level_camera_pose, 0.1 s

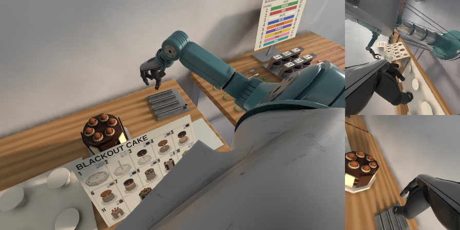R -84 472 525, 0 100 0, -84 1 55, 18, tips 15 23 124, 15 70 125, 6 43 74. L -539 486 -263, -29 87 40, -79 2 -61, 24, tips 15 -20 124, 15 -74 126, 7 -43 74. Base. Head -48 52. Camera 1609, 0 79 61, 100 0 0
R479618381500600500416501555018t500500500i500500500m500500500 L365622184471587540421502439024t500500500i500500500m500500500 B500500500 E500500

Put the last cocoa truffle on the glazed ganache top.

done
